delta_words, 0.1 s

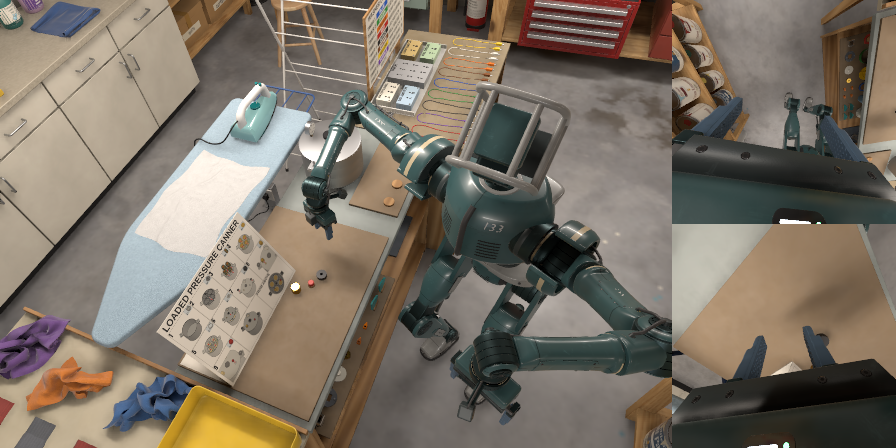R -179 1281 947, 0 100 -1, 63 0 -78, 52. L 175 986 308, 0 100 1, -65 0 76, 110. Base. Camera 1409, -9 79 60, 99 11 0

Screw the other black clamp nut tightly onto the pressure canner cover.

R left 8 down 13 near 53 ccw 20 L right 0 B500500500
